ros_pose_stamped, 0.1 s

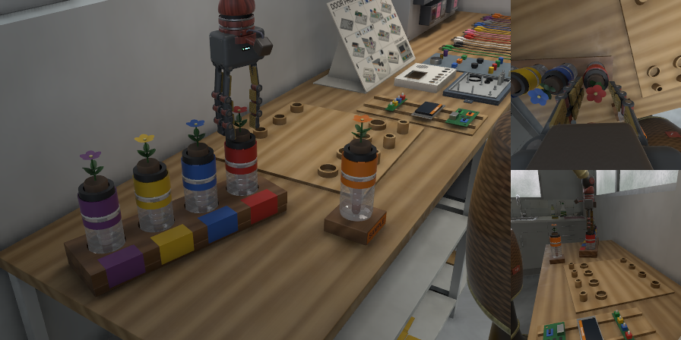R 518 377 195, 0 0 -100, 3 -100 0, 55. Base. Camera -304 927 614, 72 -51 -47, -59 -81 -3
pose: {position: {x: 0.5180, y: 0.3772, z: 0.1946}, orientation: {x: -1.000, y: -0.015, z: -0.001, w: 0.002}}
gripper: {position: 0.0545}
base: {forward: 0.0000, left: 0.0000, turn_left: 0.000}

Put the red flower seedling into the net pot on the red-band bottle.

pose: {position: {x: 0.5178, y: 0.3768, z: 0.2223}, orientation: {x: -1.000, y: -0.015, z: -0.001, w: 0.002}}
base: {forward: -0.0001, left: 0.0000, turn_left: 0.000}
